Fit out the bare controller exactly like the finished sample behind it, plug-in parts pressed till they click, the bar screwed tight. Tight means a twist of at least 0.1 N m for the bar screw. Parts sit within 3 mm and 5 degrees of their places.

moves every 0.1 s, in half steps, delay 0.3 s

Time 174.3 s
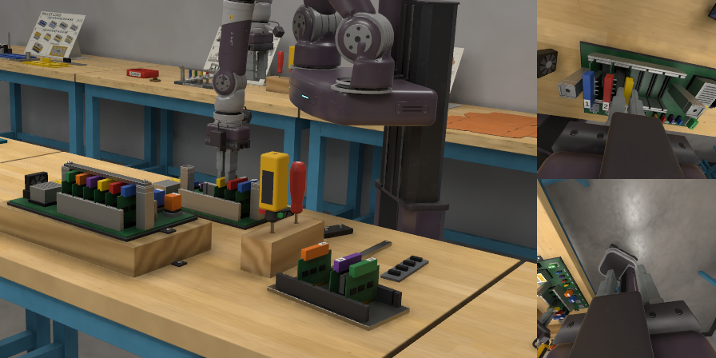C514 R495573843500600499559500581040e518465802 L482618712500600499419500558011e496493708

L502496498
hold
hold
L502496498500500500510
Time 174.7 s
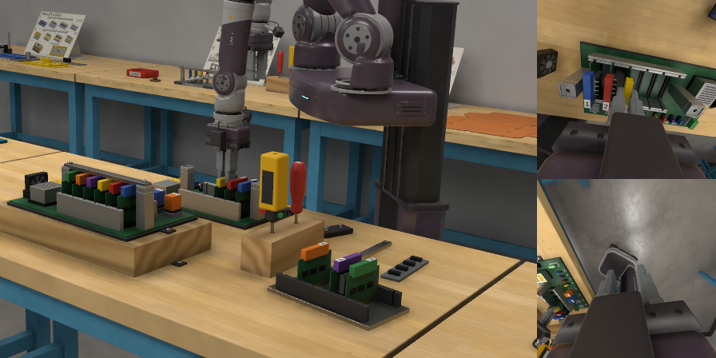C514 R495573843500600499559500581040e518465802 L482618712500600499419500558011e497492708

L502496498500500500505
hold
hold
hold
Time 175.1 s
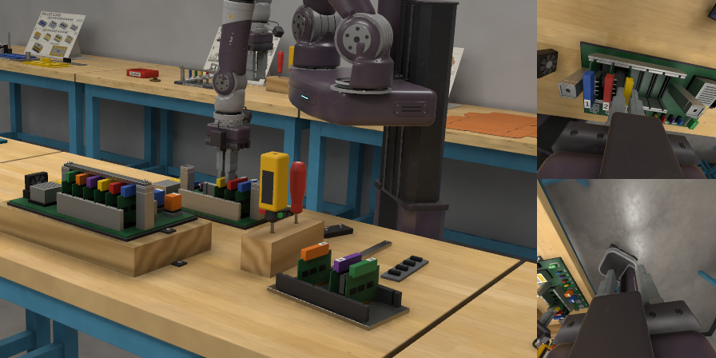C514 R495573843500600499559500581040e518465802 L482618712500600499419501558013e497492708

hold
L502484500
L504464498
L508438486
L514420470
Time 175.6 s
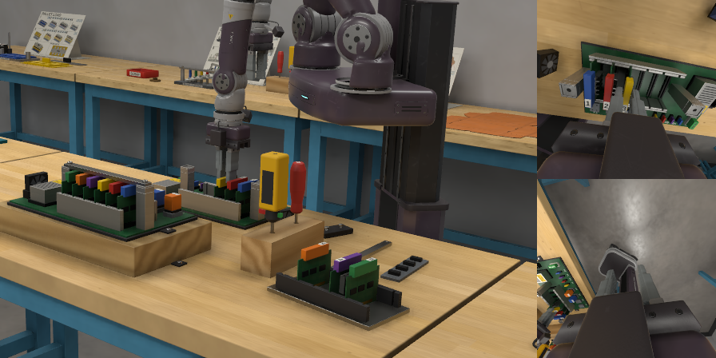C514 R495573843500600499559500581040e518465802 L482617712500600499419501558016e497492708

L526414446500502500500
L536416426
L542424412500502498500
L546434402498502498500
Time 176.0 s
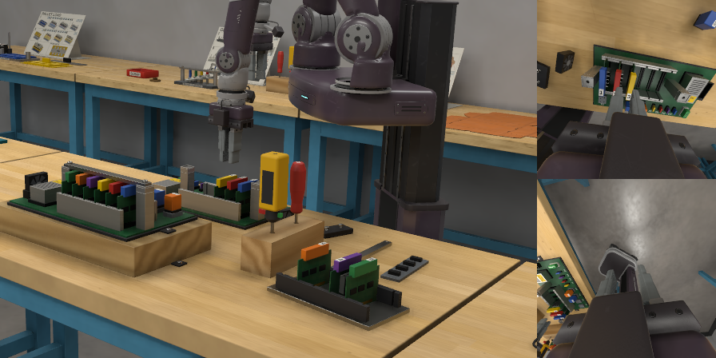C514 R494573843500600499559500581040e518465802 L483605709500600499419500558016e503481703

L548444396498502498500
L550452396498504498500
L552456392
L552460390496502498500
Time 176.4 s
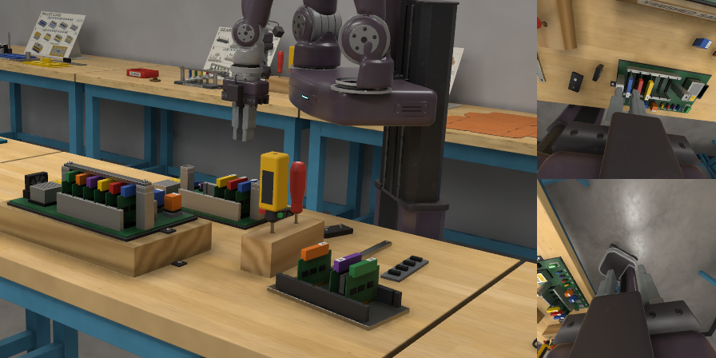C514 R495573843500600499559501581040e518465802 L493587689499600500420499560016e518466689

L551466388496502498500
L553472386496504498500
L553478386
L553482386496502496500
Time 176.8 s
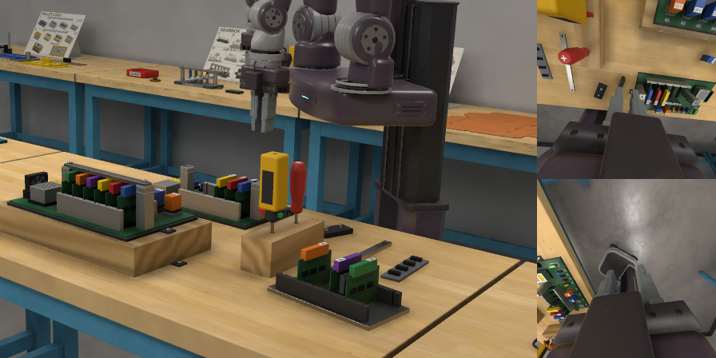C514 R495573843500600499559501581040e518465802 L504578667499600501421498562016e532459679

L553486384496502496500
L553492384496504496500
L553498384
L555504384498502496500
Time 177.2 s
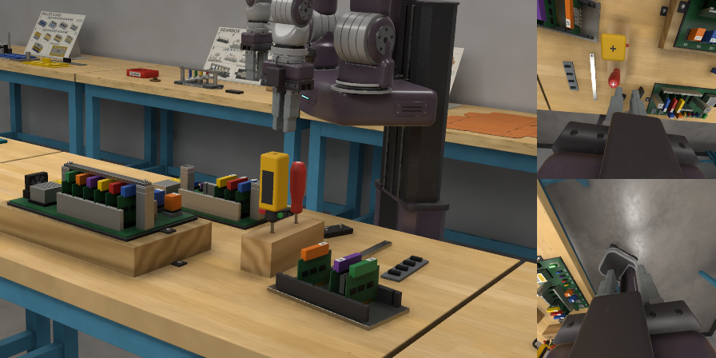C514 R495573843500600499559501581040e518465802 L514574646498600501423498563016e540457672

L553512386498502498500
L553522386496504498500
L552534390
L550548394498502498500
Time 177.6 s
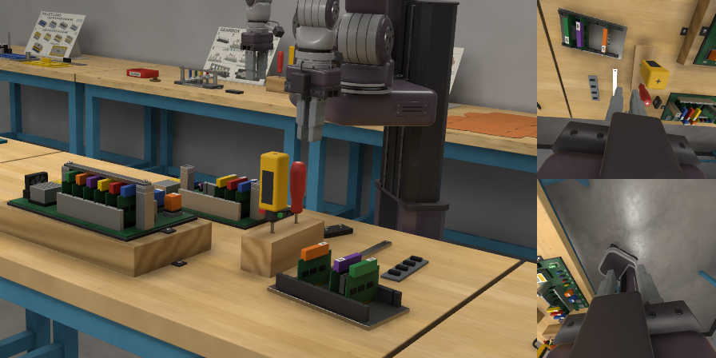C514 R495573843500600499559501581040e518465802 L527573619499600501424498565016e542460659

L544566404498502498500
L538582418496502498500
L528590442496502498500
L518588464
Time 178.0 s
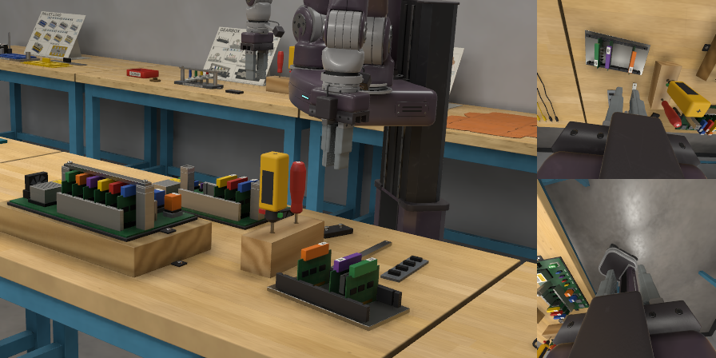C514 R495573842500600499559501581040e518465802 L537582596499600501426498567016e545469641

L510568482
L504546494
L500522500
L500506500
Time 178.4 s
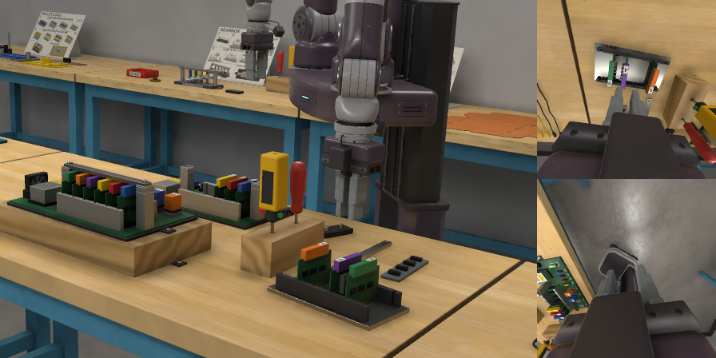C514 R495573842500600500559500581040e518465802 L543600585500600501426499568016e546484625

hold
hold
hold
hold
L500498502
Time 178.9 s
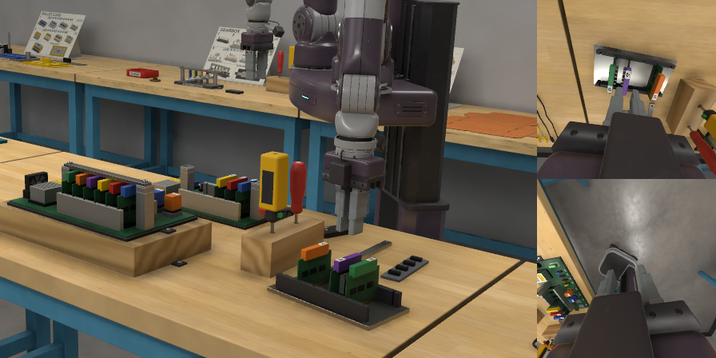C514 R495573842500600500559500581040e518465802 L543605584500600500426500568016e546489622

L498498504
hold
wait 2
L502506500500500500507
L502516500
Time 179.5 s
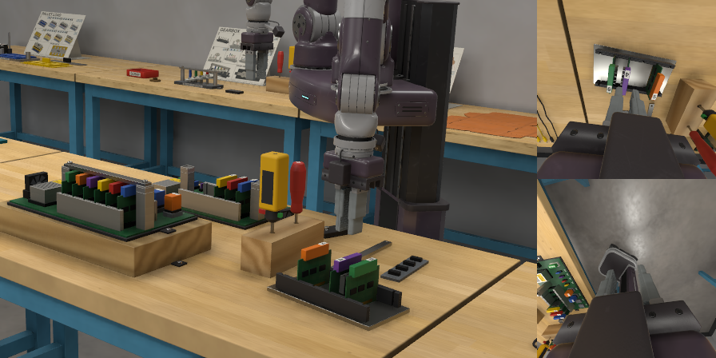C514 R495573842500600500559500581040e518465802 L543605584500600500426500568016e546489622

L502530498
L502540498
L502546500
L502544502
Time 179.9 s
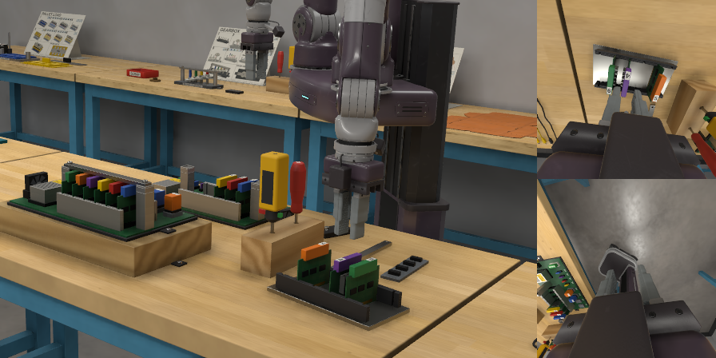C514 R495573842500600500559500581040e518465802 L543607584500600500426500568023e546490621

L500534502
L500520500
L500508500
hold
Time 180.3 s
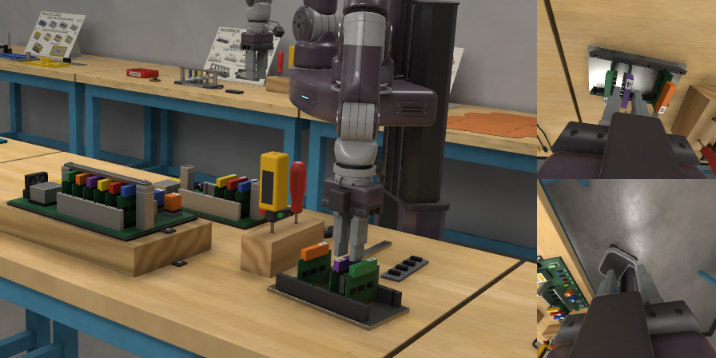C514 R495573842500600500559500581040e518465802 L543617584500600500426500568023e546498618

hold
L500498502500500500477
hold
hold
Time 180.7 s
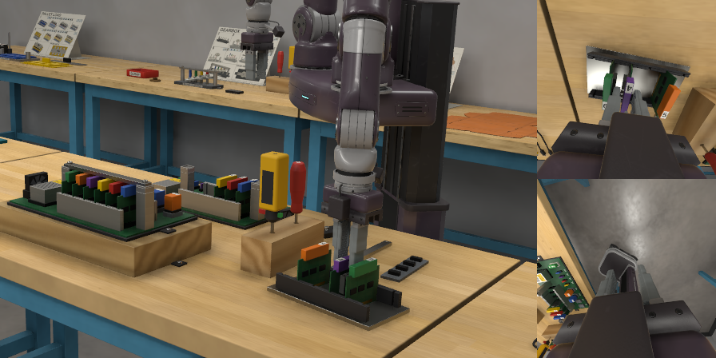C514 R495573842500600500559500581040e518465802 L543619584500600500426500568023e546500617

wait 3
L500482500
L500462502
L500434502
L502408502
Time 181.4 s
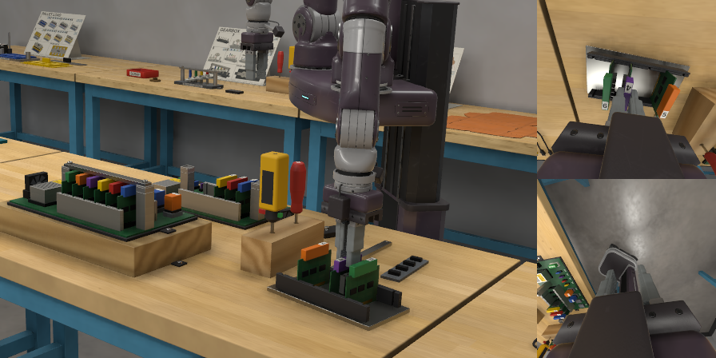C514 R495573842500600500559500581040e518465802 L543619584500600500426500568011e546500617

L500388502
L500378504
L498374508502502500500
L494378516502508500500
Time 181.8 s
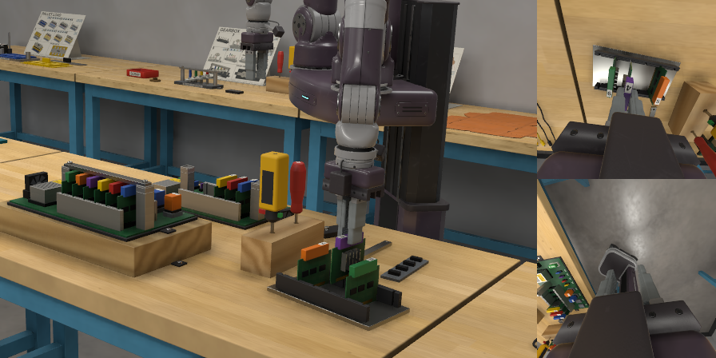C514 R495573842500600500559500581040e518465802 L543606584500600499426500568011e546490622

L484388530502520500500
L476402548502530500500
L470420564502540500500
L464436574502546500500
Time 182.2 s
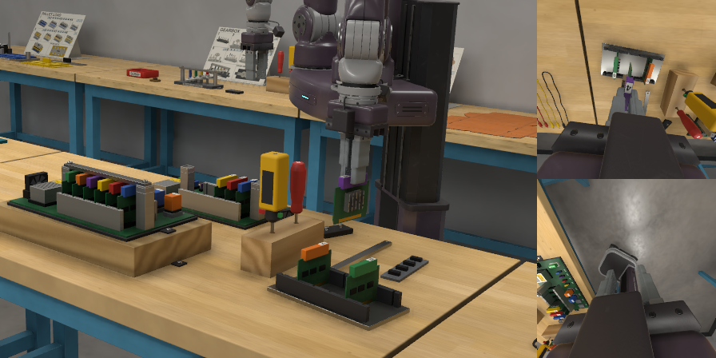C514 R495573842500600500559500581040e518465802 L543583585500600499427500569011e548473634

L460452580502552500500
L460464584502554500500
L458476586502554500500
L458484586502556500500
